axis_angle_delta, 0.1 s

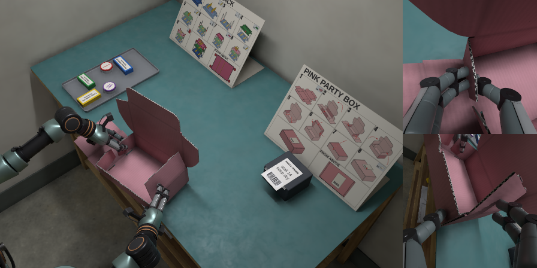R 507 -132 92, 59 68 -43, 64 -8 76, 75, tips 0 -47 145, 12 48 147, -12 44 147. L 563 141 42, 56 -27 -78, -16 -96 22, 0, tips 0 8 145, 12 -8 146, -12 -6 146. Base. Camera 211 -714 1231, 40 48 -79, 77 -64 0

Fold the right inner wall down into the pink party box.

right position: 0.3 -0.1 -0.5; rotation: -0.14 -0.64 0.75 3.3; gripper: 7.5; thumb: 0.0 0.0 0.1; index: 0.0 -0.2 0.0; middle: 0.0 0.2 -0.1
left position: -0.1 0.0 -0.5; rotation: 0.05 0.89 -0.45 0.8; thumb: 0.0 -2.2 -1.3; index: 0.0 1.4 -0.6; middle: 0.0 1.7 -0.8
base: 0.0 0.0 0.0
